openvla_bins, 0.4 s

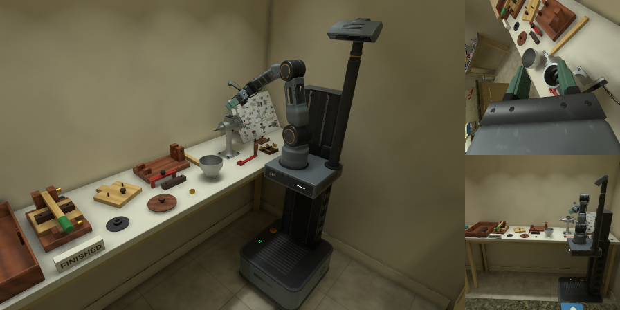R -11 -283 1563, -71 65 -27, -30 6 95, 50. Base. Camera 745, 2 -90 -44

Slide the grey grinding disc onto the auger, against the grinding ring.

82 163 85 159 150 109 135 128 128 128
